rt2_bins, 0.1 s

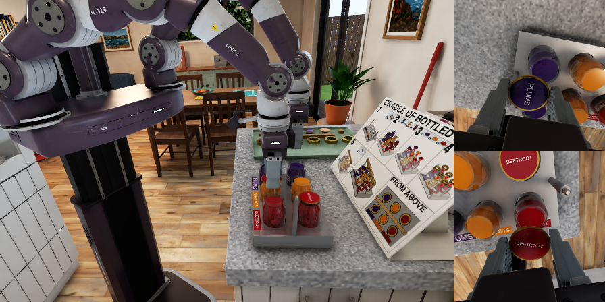R 497 91 172, -1 0 -100, 52 -86 0, 49. L 472 301 177, 0 1 -100, 51 -86 -1, 49. Base. Camera 712 -365 480, -54 72 -43, 82 57 -6

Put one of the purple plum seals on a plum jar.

0 128 128 128 128 128 128 133 131 124 128 128 128 128 133 128 128 128
